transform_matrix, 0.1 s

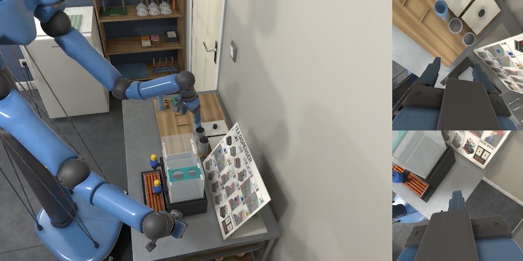R 684 -332 200, 24 52 -82, 91 -42 0, 0. L 641 172 268, 8 14 -99, 80 -60 -2, 76. Base. Camera 785 -861 1194, -8 71 -70, 99 14 3
right matrix: 0.345 0.907 0.242 0.684 0.744 -0.422 0.518 -0.332 0.572 0.001 -0.820 0.200; gripper: 0.000
left matrix: 0.597 0.798 0.081 0.641 0.786 -0.602 0.142 0.172 0.163 -0.021 -0.986 0.268; gripper: 0.076
base: 0.000 0.000 0.000

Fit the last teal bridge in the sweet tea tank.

right matrix: 0.345 0.907 0.242 0.684 0.744 -0.422 0.518 -0.332 0.572 0.002 -0.820 0.200
left matrix: 0.555 0.829 0.073 0.627 0.816 -0.559 0.146 0.217 0.162 -0.021 -0.986 0.247
